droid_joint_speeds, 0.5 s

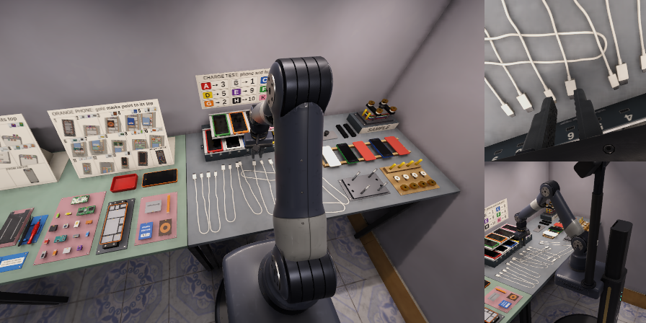R joints 3 45 85 0 50 1, 535 -27 85, 0 0 -100, 8 100 0, 23. Torso joints 567. Base. Head -11 52. Camera 15 139 735, 60 -12 -79, -19 -98 0

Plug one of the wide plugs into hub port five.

[-0.01, 0.10, -0.02, 0.00, -0.08, 0.09, 0.79, 0.000, 0.000, 0.000, 0.000, 0.00, 0.00]
